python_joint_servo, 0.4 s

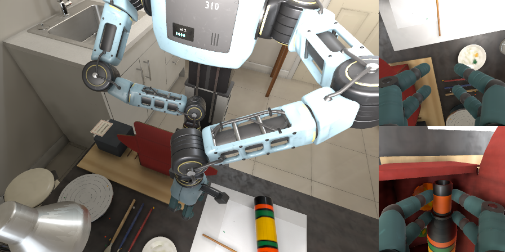R joints 47 9 -105 103 26 -86 105, 287 45 93, 31 0 -95, 95 1 31, 18, tips 18 -16 130, 19 18 131, -19 22 131, -19 -22 131. L joints 94 32 -112 96 89 -72 -126, 479 132 239, 1 5 -100, 99 -15 0, 32, tips 19 24 131, 19 -24 131, -19 -24 131, -19 24 132. Torso joints 820. Base. Camera 678 189 785, -61 -21 -76, -38 93 4
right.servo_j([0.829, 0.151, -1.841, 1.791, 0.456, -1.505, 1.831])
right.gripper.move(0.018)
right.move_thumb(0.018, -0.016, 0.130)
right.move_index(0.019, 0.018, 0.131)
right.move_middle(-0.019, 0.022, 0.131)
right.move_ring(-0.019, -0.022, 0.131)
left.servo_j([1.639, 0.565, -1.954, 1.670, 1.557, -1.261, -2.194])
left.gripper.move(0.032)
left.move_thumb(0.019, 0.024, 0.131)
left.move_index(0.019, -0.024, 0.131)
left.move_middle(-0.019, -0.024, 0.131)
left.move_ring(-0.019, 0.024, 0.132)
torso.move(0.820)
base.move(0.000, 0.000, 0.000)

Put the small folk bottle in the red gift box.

right.servo_j([0.788, 0.130, -1.891, 1.661, 0.415, -1.392, 1.835])
right.gripper.move(0.004)
right.move_thumb(0.018, 0.006, 0.120)
right.move_index(0.019, -0.017, 0.110)
right.move_middle(-0.019, -0.015, 0.111)
right.move_ring(-0.019, 0.014, 0.111)
left.move_index(0.019, -0.025, 0.131)
